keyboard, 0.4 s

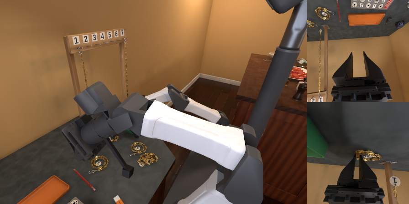R -207 703 808, -59 77 25, -39 0 -92, 11. L -188 386 355, -73 63 26, -37 -4 -93, 32. Camera 1497, 2 50 87, 100 -4 0

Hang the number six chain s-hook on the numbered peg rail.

R> d9 r1 s6 l1 x10 L> x1
